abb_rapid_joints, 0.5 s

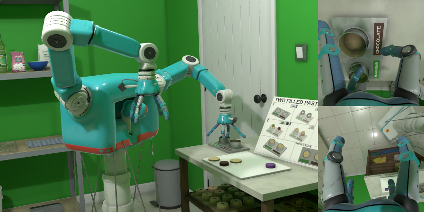R joints 145 69 -125 121 -49 70 146, 353 -226 304, 0 0 -100, 0 100 0, 126, tips 0 -73 123, 72 0 123, 0 72 123, -72 0 123. L joints 54 106 -80 117 -87 58 -56, 313 513 62, 0 0 -100, 17 -98 0, 53, tips 0 33 116, 93 0 111, 0 -33 115, -95 0 109. Torso joints 447. Base. Camera 1106 -1320 531, -54 83 -14, 84 54 -5
T_ROB_R: MoveAbsJ [144.6,68.7,-124.6,120.9,-49.0,69.6,145.9], vmax, fine, tool0;
T_ROB_R: g_MoveTo 126.1;
T_ROB_R: Set_thumb [0.0,-72.6,123.2];
T_ROB_R: Set_index [72.4,0.0,123.3];
T_ROB_R: Set_middle [0.0,72.4,123.3];
T_ROB_R: Set_ring [-72.4,0.0,123.3];
T_ROB_L: MoveAbsJ [53.9,105.7,-80.1,116.7,-87.1,58.1,-56.5], vmax, fine, tool0;
T_ROB_L: g_MoveTo 52.6;
T_ROB_L: Set_thumb [0.0,33.2,115.7];
T_ROB_L: Set_index [93.1,0.0,111.3];
T_ROB_L: Set_middle [0.0,-32.7,115.5];
T_ROB_L: Set_ring [-95.2,0.0,109.5];
Set_torso [446.9];
Set_base [0.0,0.0,0.0];

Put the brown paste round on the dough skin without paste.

T_ROB_R: MoveAbsJ [144.5,68.8,-124.7,120.9,-49.0,69.5,145.9], vmax, fine, tool0;
T_ROB_L: MoveAbsJ [62.1,89.8,-78.5,121.3,-94.3,67.6,-30.7], vmax, fine, tool0;
T_ROB_L: g_MoveTo 53.5;
T_ROB_L: Set_thumb [0.0,33.7,113.9];
T_ROB_L: Set_index [96.1,0.0,108.5];
T_ROB_L: Set_middle [0.0,-33.8,114.0];
T_ROB_L: Set_ring [-97.1,0.0,107.6];
